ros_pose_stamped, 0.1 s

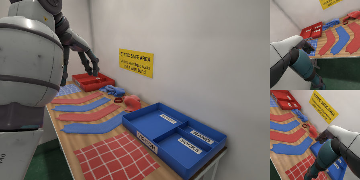R 599 -269 331, 0 0 -100, 100 0 0, 119, tips 21 -14 152, 30 130 154, 6 130 155. L 599 268 331, 0 0 -100, -100 0 0, 119, tips 21 14 152, 30 -130 154, 6 -130 154. Base. Camera 216 -669 477, 85 39 -36, 42 -91 1
right_pose: {position: {x: 0.5990, y: -0.2686, z: 0.3308}, orientation: {x: 0.707, y: 0.707, z: 0.001, w: 0.000}}
right_gripper: {position: 0.1190}
right_thumb: {thumb_x: 0.0213, thumb_y: -0.0136, thumb_z: 0.1519}
right_index: {index_x: 0.0299, index_y: 0.1296, index_z: 0.1536}
right_middle: {middle_x: 0.0057, middle_y: 0.1303, middle_z: 0.1545}
left_pose: {position: {x: 0.5987, y: 0.2684, z: 0.3312}, orientation: {x: 0.707, y: -0.707, z: -0.002, w: 0.000}}
left_gripper: {position: 0.1190}
left_thumb: {thumb_x: 0.0214, thumb_y: 0.0135, thumb_z: 0.1519}
left_index: {index_x: 0.0299, index_y: -0.1296, index_z: 0.1536}
left_middle: {middle_x: 0.0058, middle_y: -0.1301, middle_z: 0.1545}
base: {forward: 0.0000, left: 0.0000, turn_left: 0.000}

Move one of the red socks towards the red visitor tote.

right_pose: {position: {x: 0.5998, y: -0.2690, z: 0.3303}, orientation: {x: 0.707, y: 0.707, z: 0.000, w: 0.000}}
left_pose: {position: {x: 0.5995, y: 0.2677, z: 0.3310}, orientation: {x: 0.707, y: -0.707, z: -0.002, w: 0.001}}
left_thumb: {thumb_x: 0.0213, thumb_y: 0.0135, thumb_z: 0.1519}
left_index: {index_x: 0.0300, index_y: -0.1295, index_z: 0.1536}
base: {forward: 0.0259, left: 0.0351, turn_left: -0.051}
